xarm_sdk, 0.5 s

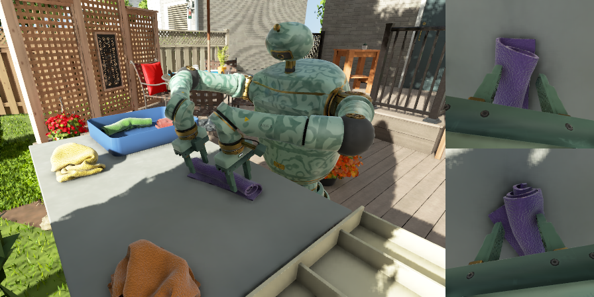R 549 -39 840, -29 -1 -96, -95 -11 29, 50. L 516 136 844, -28 0 -96, 96 6 -28, 53. Base. Camera 975 620 1232, -58 -72 -39, -78 62 1
right.set_servo_cartesian([549.3, -38.6, 840.2, 163.0, 1.1, -83.8])
right.set_gripper_position(386)
left.set_servo_cartesian([516.1, 135.7, 843.8, -163.8, -0.8, 93.5])
left.set_gripper_position(409)
base.move(0.0, 0.0, 0.0)

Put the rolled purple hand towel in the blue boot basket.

right.set_servo_cartesian([536.6, -38.0, 862.6, 179.9, -0.8, -83.7])
left.set_servo_cartesian([505.6, 135.9, 865.6, -181.4, -0.1, 93.6])
left.set_gripper_position(378)
base.move(0.0, -0.1, 0.0)
